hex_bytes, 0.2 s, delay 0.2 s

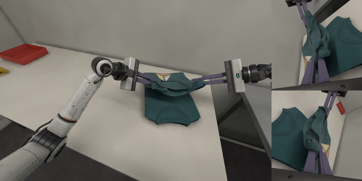R 290 342 400, -74 54 40, -10 -67 73, 8. L 82 342 406, 76 55 35, -15 67 -73, 8. Base. Head 0 45. Camera 1305, 0 71 71, 100 0 0

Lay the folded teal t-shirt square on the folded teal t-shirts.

802707833819805821F5A7FC8F78287D480D7C8F75800800800800800
